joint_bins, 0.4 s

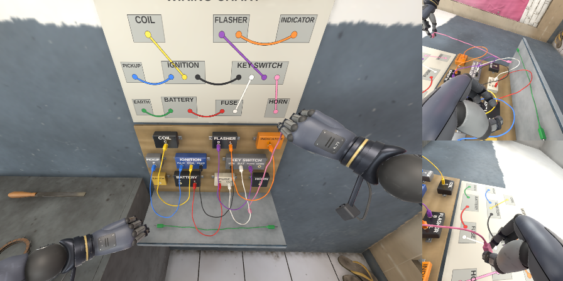R joints 46 84 -42 141 21 -17 10, 490 -190 501, 95 10 -30, 3 91 41, 0, tips 18 38 124, 15 59 126, 6 45 63, -11 43 56, -22 42 51. L joints -6 81 -40 124 7 10 3, 389 221 171, 63 -23 -74, -6 94 -34, 9, tips 15 -30 124, 15 -64 125, 6 -44 74, -10 -40 66, -21 -39 60. Torso joints 819. Base. Head 0 39. Camera 136 -1 743, 78 -1 -62, -1 -100 0

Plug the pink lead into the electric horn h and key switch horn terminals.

167 144 134 129 230 124 67 1 128 128 128 128 128 128 128 128 128 128 128 128 128 128 128 112 134 141 117 139 145 118 24 128 128 128 128 128 128 128 128 128 128 128 128 128 128 128 128 128 128 128 128 128
